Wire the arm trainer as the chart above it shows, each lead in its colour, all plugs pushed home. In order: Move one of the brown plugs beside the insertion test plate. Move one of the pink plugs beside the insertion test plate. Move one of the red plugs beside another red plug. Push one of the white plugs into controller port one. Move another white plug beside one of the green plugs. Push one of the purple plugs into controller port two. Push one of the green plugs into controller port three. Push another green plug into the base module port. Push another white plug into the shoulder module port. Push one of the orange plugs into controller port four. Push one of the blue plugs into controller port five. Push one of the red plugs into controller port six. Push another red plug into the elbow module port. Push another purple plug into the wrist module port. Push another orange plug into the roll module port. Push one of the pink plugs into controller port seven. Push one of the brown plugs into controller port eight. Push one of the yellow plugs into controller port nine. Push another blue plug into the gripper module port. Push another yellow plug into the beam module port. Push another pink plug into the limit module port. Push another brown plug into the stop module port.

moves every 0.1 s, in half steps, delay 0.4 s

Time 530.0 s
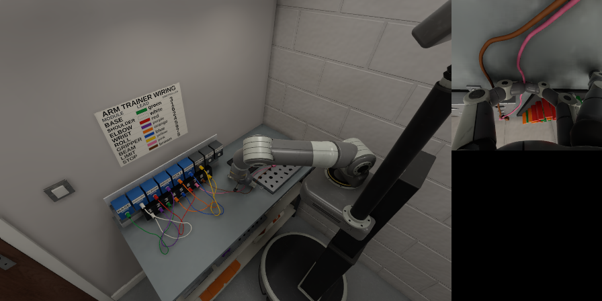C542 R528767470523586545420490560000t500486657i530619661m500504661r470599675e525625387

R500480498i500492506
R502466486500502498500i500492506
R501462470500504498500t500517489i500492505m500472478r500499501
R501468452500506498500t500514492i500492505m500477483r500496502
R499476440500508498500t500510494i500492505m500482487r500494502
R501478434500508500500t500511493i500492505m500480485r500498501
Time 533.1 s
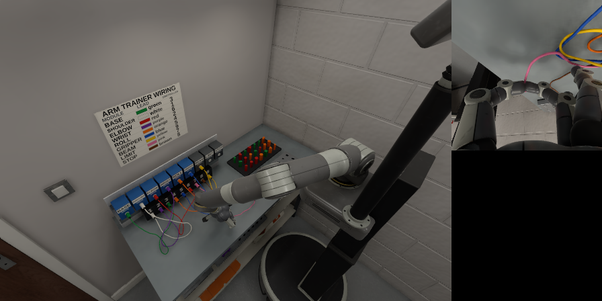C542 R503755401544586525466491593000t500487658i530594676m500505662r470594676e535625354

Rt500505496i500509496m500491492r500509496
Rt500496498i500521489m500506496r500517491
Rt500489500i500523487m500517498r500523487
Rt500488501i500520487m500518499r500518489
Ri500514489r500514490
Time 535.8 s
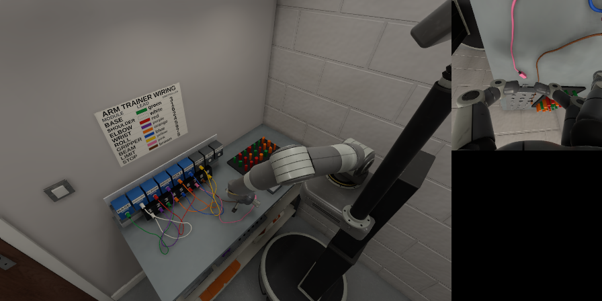C542 R527748425523586545420491559025t500475658i530624657m500523660r470625657e543606351

hold
R500500500
hold
hold
hold
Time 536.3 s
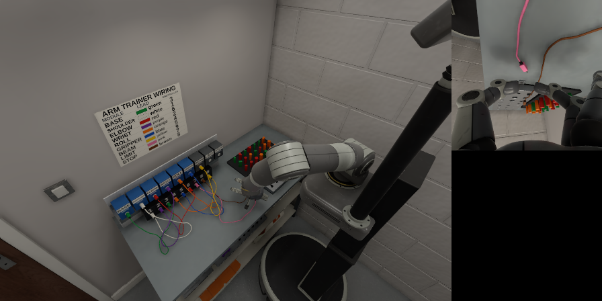C542 R536751434516586548411491545025t500475658i530624657m500523660r470625657e541606355

R502506504500494500500
R505512506500490502500
R507520507500484502500
R509528509500478500500
R511534511500476500500
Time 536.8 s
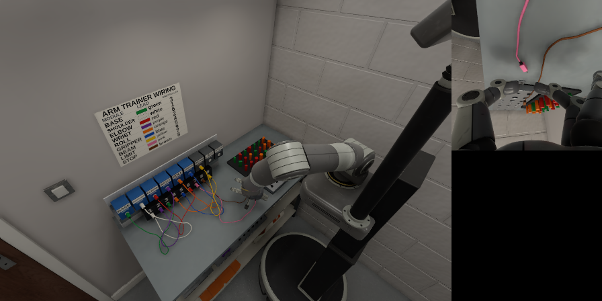C542 R536751434516586548411491545025t500475658i530624657m500523660r470625657e541606355

R509540511500478502500
R507542509500484502500
R505542506500492500500
R502536502500496500500
R500526500
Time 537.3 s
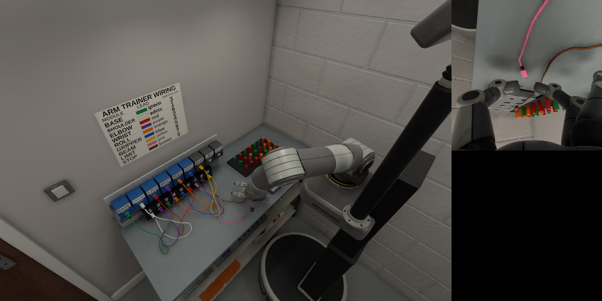C542 R538759437506586550404491528025t500475658i530624657m500523660r470625657e539611355

R500512500
R498510498
Rt500498503
Rt500497504
Rt500500503m500496500
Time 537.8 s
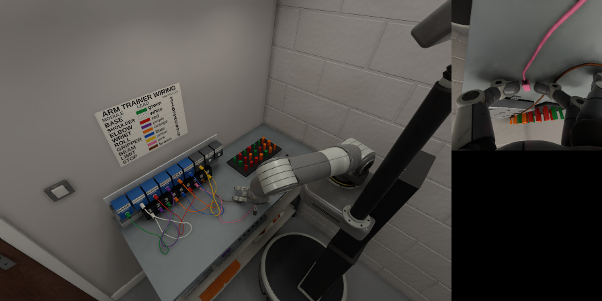C542 R539767438504586551403491522024t500476656i530624657m500523660r470625657e535622354

R498510498t500502502
R498512498t500502502m500496500
Rm500496500
Rt500501503m500496501
Rt500501503m500496501
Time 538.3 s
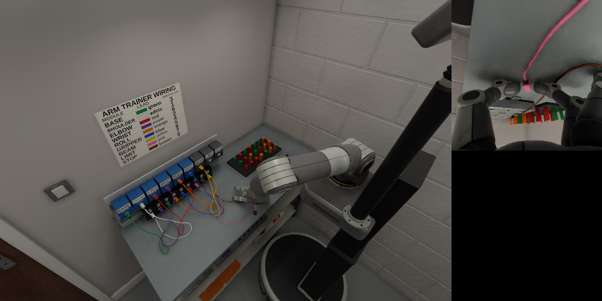C542 R539768438504586550403492522021t500477656i530624657m500521660r470625657e535621355

Rt500496503m500495500
Rm500495500
Rt500501501i500499501m500495497r500499501
Rt500508498i500494505m500485491r500494505
Rt500515494i500493506m500477483r500493506
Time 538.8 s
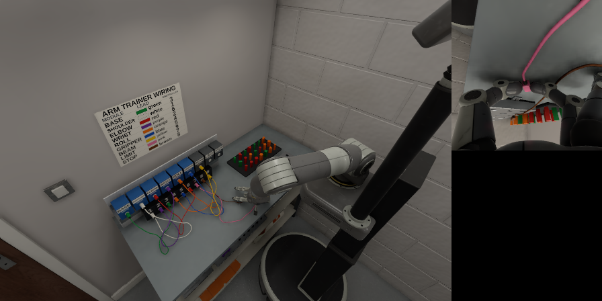C542 R540768438504586550403492522013t500480655i530625656m500516660r470625657e535622355

Rt500515494m500476483r500492506
Rt500516494i500493506m500475483r500492506
Ri500492506r500492506
Rm500474483r500492505
Ri500492506m500474482r500492505
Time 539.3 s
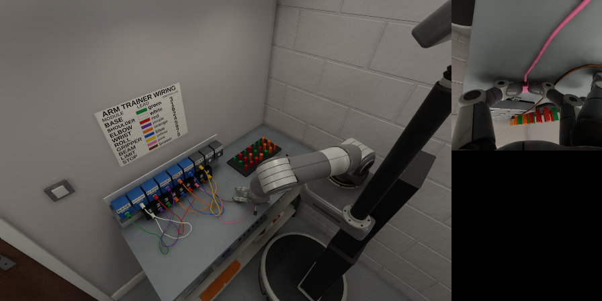C542 R539768438503586550403491522007t500481654i530623658m500511658r470619661e535622355

R496508500r500492505
R496498500i500492506r500492505
R496486500r500492504
R500470502i500492506r500493503
R502458502t500513493i500492505m500475482r500494503
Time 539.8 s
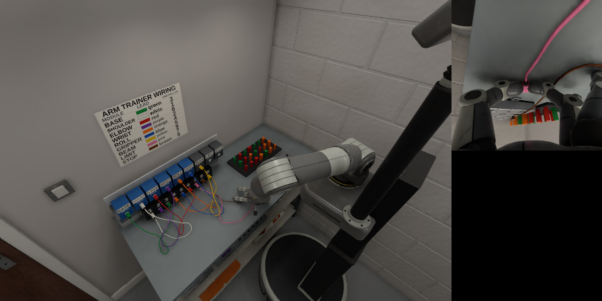C542 R539768438503586550403490522007t500482654i530621659m500512659r470607670e535622355

R500456500t500510496i500492505m500479487r500493503
R500460500t500507498i500492505m500484491r500492503
R500476500t500505499i500492505m500487493r500496502
Rt500506498i500492505r500501500
Ri500492504
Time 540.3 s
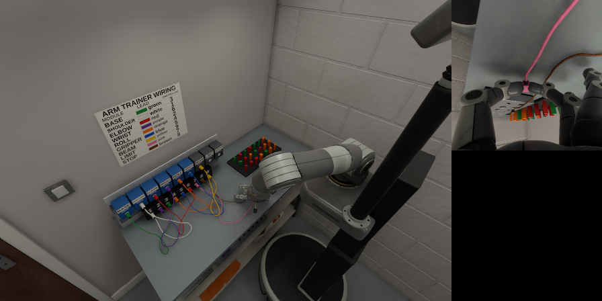C542 R539761438503586551403490522006t500482655i530611667m500512660r470596676e537616355

Ri500492504r500502499
R500498502r500502499
R495486507
R485470514500498502500
R470452523501488506500
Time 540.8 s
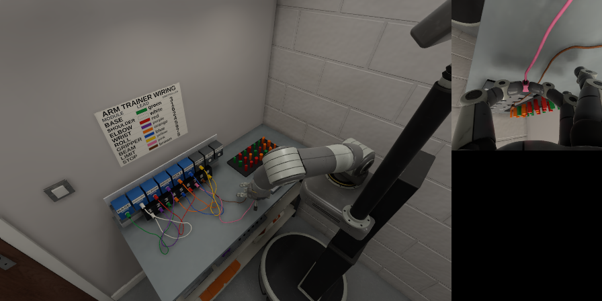C542 R538757438503586551403491522007t500481656i530598674m500512660r470592678e539611355

R459440531501478510500
R449444528501472512500t500507496m500486491
R440452525500468514500t500509495m500483489
R436462521500466516500t500511494m500481487
R436470519498466516500t500512493m500478485
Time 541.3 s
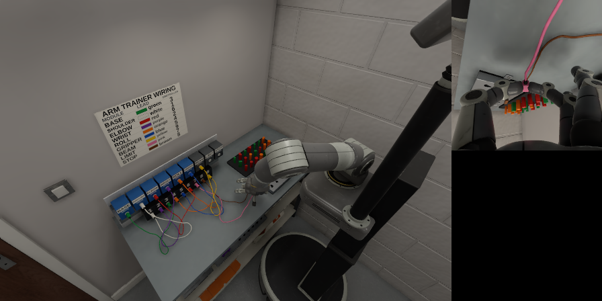C542 R533748441497586551402487516007t500481656i530595676m500512660r470594677e541605357

R438474519498466516500t500514492m500476483
R440476523496468517500t500515491m500474481
R440476525496468515500
R440478525494466515500t500517491m500472480
R438480525492466515500m500472481
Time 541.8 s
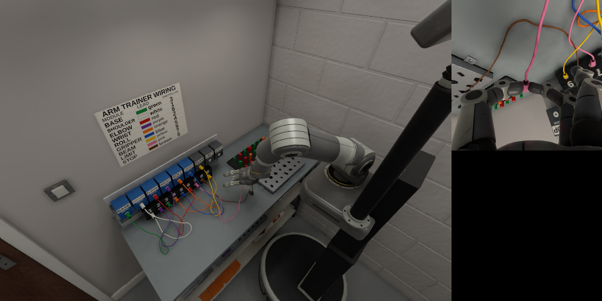C542 R516737448470584545404474486006t500482656i530595676m500512660r470594677e543594366

R439480529492466515500
R439476533491468513500
R442474537489470513500
R442472543489470511500e508498590
R447472544491472509500e506504576
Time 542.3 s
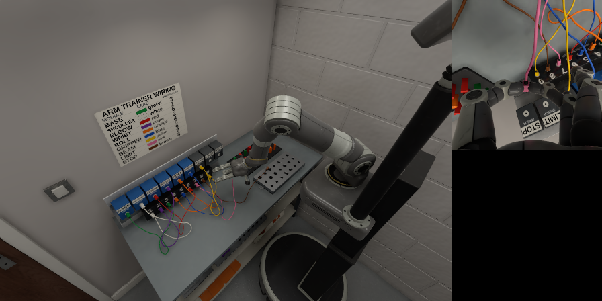C542 R499731454448581528418461459006t500483656i530594676m500512660r470594677e541588386

R458476539493482507500
R471482527496492504500
R485490514498496502500t500515492m500473482
R494496505t500512494i500497501m500478486r500497501
Rt500509496i500494502m500483490r500495502
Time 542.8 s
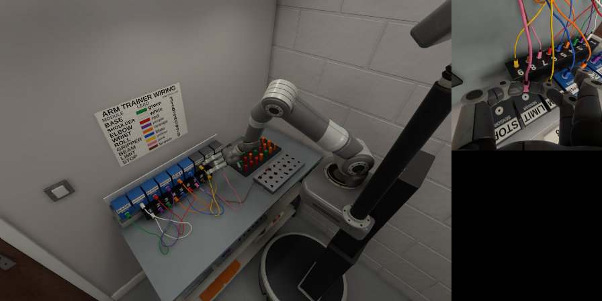C542 R483723464435576506436450442006t500483656i530595676m500512660r470594677e543586409

Rt500507497i500497502m500485492r500497501
Ri500509496r500509496
Ri500518491r500518491
Ri500517491r500517491
Ri500517490r500517490
